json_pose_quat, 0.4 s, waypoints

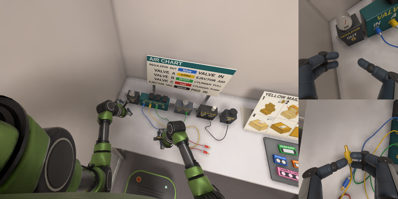R 390 17 56, 29 39 -88, 90 21 39, 5, tips 0 -10 126, 12 13 131, -12 12 130. L 535 298 115, 70 12 -70, -31 -84 -45, 40, tips 0 29 130, 12 -28 130, -12 -28 131. Base. Camera 100 17 964, 52 13 -84, 24 -97 0
{"right": {"position": [0.390, 0.017, 0.056], "rotation": [0.002, 0.576, 0.778, 0.250], "gripper": 0.005, "thumb": [0.000, -0.010, 0.126], "index": [0.012, 0.013, 0.131], "middle": [-0.012, 0.012, 0.130]}, "left": {"position": [0.535, 0.298, 0.115], "rotation": [0.158, -0.893, 0.233, -0.351], "gripper": 0.040, "thumb": [0.000, 0.029, 0.130], "index": [0.012, -0.028, 0.130], "middle": [-0.012, -0.028, 0.131]}, "base": [0.000, 0.000, 0.000]}

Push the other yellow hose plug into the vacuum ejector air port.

{"right": {"position": [0.447, -0.053, 0.073], "rotation": [0.081, 0.749, 0.571, 0.325], "gripper": 0.000, "thumb": [0.000, 0.007, 0.113], "index": [0.012, -0.005, 0.119], "middle": [-0.012, -0.004, 0.120]}, "left": {"position": [0.536, 0.298, 0.115], "thumb": [0.000, 0.030, 0.129], "index": [0.012, -0.028, 0.131]}}
